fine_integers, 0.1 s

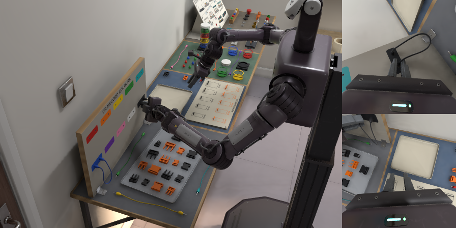R 529 -195 165, 47 17 -87, 33 -94 -1, 24. L 694 3 134, 74 -59 -34, 0 50 -87, 10. Base. Camera 55 1362 1276, 27 -73 -63, -94 -35 0
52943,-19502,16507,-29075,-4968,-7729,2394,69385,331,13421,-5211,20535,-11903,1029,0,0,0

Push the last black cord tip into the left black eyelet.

53164,-19547,16373,-29073,-4953,-7691,2394,70961,419,13490,-5311,20423,-11834,2,24,-3,-3
